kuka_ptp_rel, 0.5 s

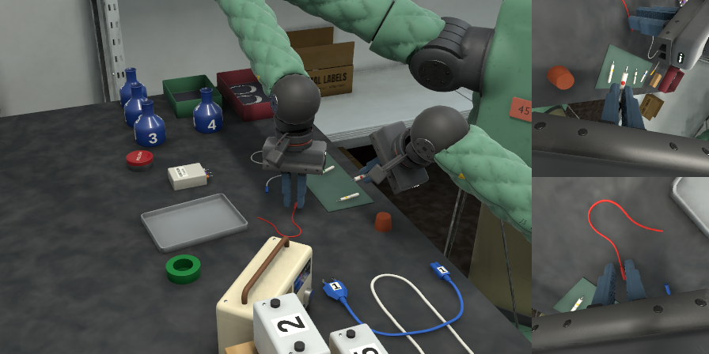R joints -22 116 16 135 103 -68 34, 525 -388 29, 0 0 -100, 29 -96 0, 15. L joints 71 13 -66 118 97 -71 -110, 484 -257 100, -35 -64 -69, -33 -60 73, 6. Torso joints 452. Camera 1475 84 693, -75 -42 -50, -48 87 -1

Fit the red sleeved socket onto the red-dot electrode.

R: PTP_REL {A1 -1.40, A2 -0.10, A3 -0.37, A4 0.11, A5 -1.43, A6 1.52, A7 0.47}
R: GRIP(0.0)
L: PTP_REL {A1 0.00, A2 0.02, A3 0.00, A4 0.04, A5 -0.04, A6 0.01, A7 0.05}
L: GRIP(0.0)
